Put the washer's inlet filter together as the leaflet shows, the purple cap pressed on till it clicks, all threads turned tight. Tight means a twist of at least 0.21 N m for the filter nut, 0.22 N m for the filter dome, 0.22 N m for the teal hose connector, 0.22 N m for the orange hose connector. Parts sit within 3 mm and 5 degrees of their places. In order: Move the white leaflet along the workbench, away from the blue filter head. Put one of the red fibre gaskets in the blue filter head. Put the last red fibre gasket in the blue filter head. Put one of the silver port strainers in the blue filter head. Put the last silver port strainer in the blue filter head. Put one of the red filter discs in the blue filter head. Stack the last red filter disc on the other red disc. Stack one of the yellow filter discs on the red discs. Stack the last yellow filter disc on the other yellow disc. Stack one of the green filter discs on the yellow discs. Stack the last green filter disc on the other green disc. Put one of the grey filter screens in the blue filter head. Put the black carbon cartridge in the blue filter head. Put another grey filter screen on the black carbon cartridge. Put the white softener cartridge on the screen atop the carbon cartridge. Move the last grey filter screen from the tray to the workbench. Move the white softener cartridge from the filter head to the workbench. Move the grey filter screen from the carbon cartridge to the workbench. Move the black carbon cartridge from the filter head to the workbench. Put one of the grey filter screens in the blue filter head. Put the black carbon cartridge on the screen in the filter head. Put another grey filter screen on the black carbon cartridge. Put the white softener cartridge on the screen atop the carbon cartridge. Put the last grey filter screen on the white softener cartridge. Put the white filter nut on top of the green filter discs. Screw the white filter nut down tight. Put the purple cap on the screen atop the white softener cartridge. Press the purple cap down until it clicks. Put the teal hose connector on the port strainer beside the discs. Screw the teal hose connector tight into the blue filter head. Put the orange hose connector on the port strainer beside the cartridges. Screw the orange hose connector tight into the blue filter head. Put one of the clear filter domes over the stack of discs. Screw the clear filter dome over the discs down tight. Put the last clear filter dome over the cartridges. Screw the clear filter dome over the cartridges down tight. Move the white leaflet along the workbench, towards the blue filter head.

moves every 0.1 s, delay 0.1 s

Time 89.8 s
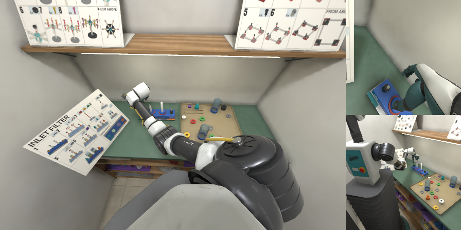C550 R447646398498600506466494594072t515505625i524590625m506593626r490540566l478539559e497615304 E462550

R548477504504500501500t500505500i500495500m500488500
R549480505504500501500t500503500i500496500m500495500
R550483505504500501500t500502500m500495500
R552489505504500501500
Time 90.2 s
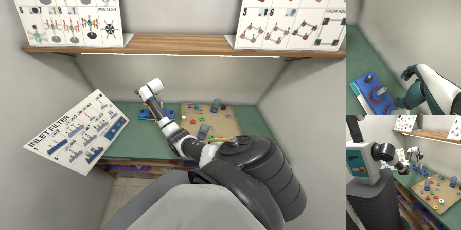C550 R466638400497599511466488593054t515512625i524580626m506581626r490540566l478539559e512620305 E462550

R552498505505500501500t500502499i500498499m500497499
R546513504505500501500i500499500m500499500
R537526502504500501500
R523534501503500501500i500501500m500501500
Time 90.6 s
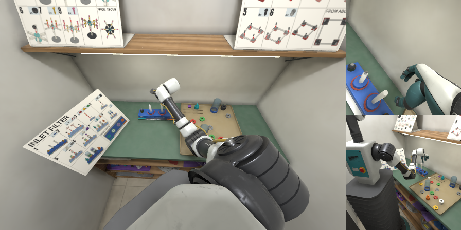C550 R484640403495598517466482592049t515515624i524578625m506578625r490540566l478539559e532623304 E462550

R512532500
R503521499502500500500
hold
hold
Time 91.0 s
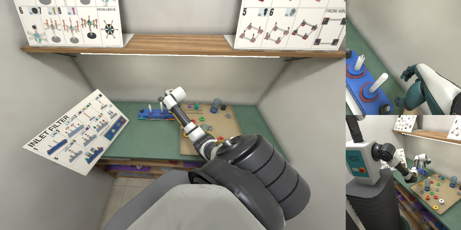C550 R489651404494598520466479592049t515515624i524579625m506579625r490540566l478539559e535625301 E462550

R500498499500500500500
hold
hold
B501502497
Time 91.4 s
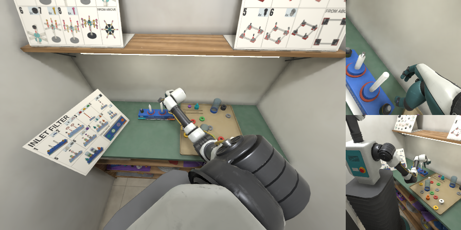C550 R489651404494598520466479592049t515515624i524579625m506579625r490540566l478539559e535625301 E462550

B503507489
B506515477
B509523465
B512530454
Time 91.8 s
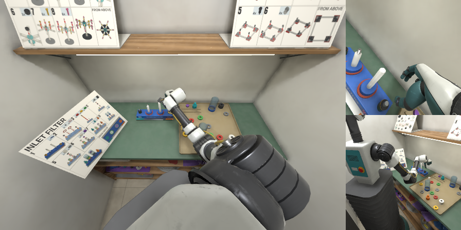C551 R488651403494598520466479592049t515515624i524579625m506579625r490540566l478539559e533625301 E462550

B515536444
B518542435
B520546429
B522548425
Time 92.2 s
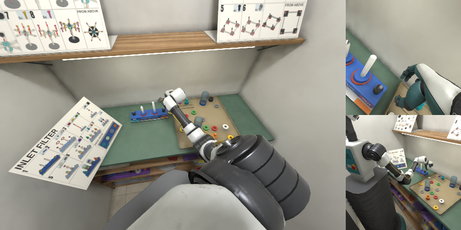C550 R488651404494598520466479592049t515515624i524579625m506579625r490540566l478539559e534625301 E462550

B523549422
B523550422
B521548425
B520545429
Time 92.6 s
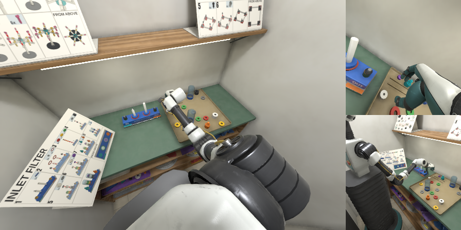C550 R489651404494598520466479592049t515515624i524579625m506579625r490540566l478539559e536625302 E462550

B518541435
B516537442
B513531452
B510524462
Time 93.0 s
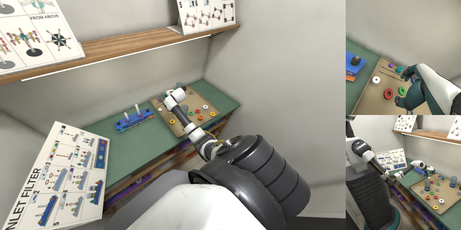C550 R490651404494598520466479592049t515515624i524579625m506579625r490540566l478539559e536625302 E462550

B507516474
B503508487
hold
hold
